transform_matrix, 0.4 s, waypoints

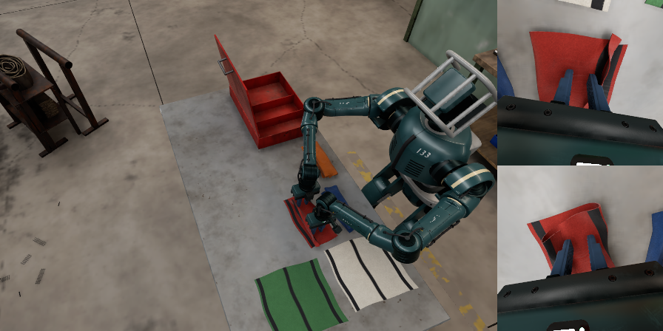R 481 -94 15, 5 0 -100, -100 1 -5, 24. L 483 48 15, 5 -1 -100, 100 -1 5, 24. Base. Camera 951 616 1319, -19 -59 -78, -94 34 -3
right matrix: -0.006 -0.999 0.052 0.481 -1.000 0.006 -0.001 -0.094 0.000 -0.052 -0.999 0.015; gripper: 0.024
left matrix: 0.014 0.999 0.051 0.483 1.000 -0.014 -0.006 0.048 -0.005 0.051 -0.999 0.015; gripper: 0.024
base: 0.000 0.000 0.000

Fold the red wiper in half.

right matrix: 0.002 -0.999 0.052 0.487 -1.000 -0.003 -0.004 -0.094 0.004 -0.052 -0.999 0.012; gripper: 0.036
left matrix: 0.014 0.999 0.051 0.490 1.000 -0.014 -0.006 0.048 -0.005 0.051 -0.999 0.013; gripper: 0.036
